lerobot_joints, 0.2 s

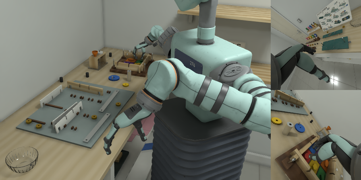R joints -47 35 76 74 111 -84 -28, -64 -739 112, 4 -4 -100, 86 -51 6, 19, tips 13 24 105, 18 55 105, 3 55 105. L joints 71 88 -42 113 108 -94 74, 483 315 361, 0 0 -100, -100 0 0, 81, tips 13 10 103, 18 -89 104, 3 -90 105. Torso joints 295. Base. Camera 713 845 828, -38 -79 -48, -91 42 2
{"right_j1.pos": -46.6, "right_j2.pos": 34.7, "right_j3.pos": 76.2, "right_j4.pos": 74.3, "right_j5.pos": 111.5, "right_j6.pos": -83.6, "right_j7.pos": -27.7, "right_grip.pos": 23, "right_thumb_x.pos": 12.5, "right_thumb_y.pos": 23.7, "right_thumb_z.pos": 104.9, "right_index_x.pos": 17.8, "right_index_y.pos": 55.2, "right_index_z.pos": 105.1, "right_middle_x.pos": 3.2, "right_middle_y.pos": 55.1, "right_middle_z.pos": 105.0, "left_j1.pos": 70.5, "left_j2.pos": 87.5, "left_j3.pos": -42.0, "left_j4.pos": 113.1, "left_j5.pos": 108.0, "left_j6.pos": -93.9, "left_j7.pos": 73.6, "left_grip.pos": 100, "left_thumb_x.pos": 12.7, "left_thumb_y.pos": 10.3, "left_thumb_z.pos": 103.3, "left_index_x.pos": 17.8, "left_index_y.pos": -89.0, "left_index_z.pos": 104.3, "left_middle_x.pos": 3.4, "left_middle_y.pos": -89.5, "left_middle_z.pos": 105.3, "t1.pos": 294.5, "forward.pos": 0.0, "left.pos": 0.0, "turn_left.pos": 0.0}

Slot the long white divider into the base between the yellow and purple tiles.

{"right_j1.pos": -46.4, "right_j2.pos": 34.2, "right_j3.pos": 74.2, "right_j4.pos": 79.1, "right_j5.pos": 115.2, "right_j6.pos": -87.1, "right_j7.pos": -29.7, "right_grip.pos": 24, "right_thumb_x.pos": 12.7, "right_thumb_y.pos": 23.5, "right_thumb_z.pos": 105.0, "right_index_x.pos": 17.7, "right_index_y.pos": 55.1, "right_index_z.pos": 105.1, "right_middle_x.pos": 3.2, "right_middle_y.pos": 55.1, "right_middle_z.pos": 105.0, "left_j1.pos": 70.5, "left_j2.pos": 87.5, "left_j3.pos": -41.9, "left_j4.pos": 113.1, "left_j5.pos": 108.0, "left_j6.pos": -93.8, "left_j7.pos": 73.6, "left_grip.pos": 100, "left_thumb_x.pos": 12.7, "left_thumb_y.pos": 10.3, "left_thumb_z.pos": 103.3, "left_index_x.pos": 17.8, "left_index_y.pos": -89.0, "left_index_z.pos": 104.3, "left_middle_x.pos": 3.4, "left_middle_y.pos": -89.5, "left_middle_z.pos": 105.3, "t1.pos": 294.5, "forward.pos": 0.1, "left.pos": 0.0, "turn_left.pos": 0.0}
